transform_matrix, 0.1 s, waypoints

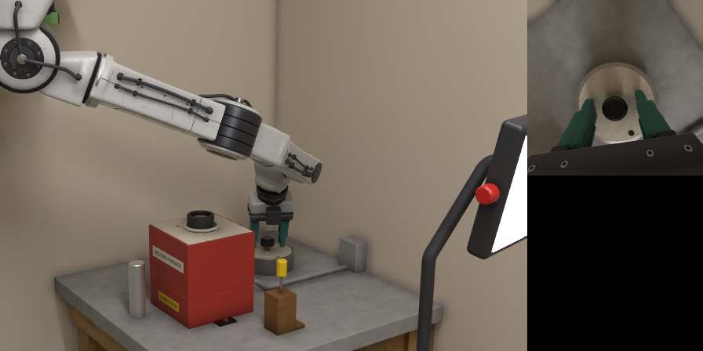R 935 161 62, 15 31 -94, 90 -43 0, 54. Base. Camera -173 -1368 713, 56 79 -26, 82 -58 1
matrix: 0.403 0.903 0.150 0.935 0.850 -0.430 0.305 0.161 0.340 0.004 -0.940 0.062; gripper: 0.054
base: 0.000 0.000 0.000

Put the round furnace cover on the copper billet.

matrix: 0.408 0.901 0.145 0.935 0.845 -0.433 0.313 0.162 0.345 -0.005 -0.938 0.062; gripper: 0.014
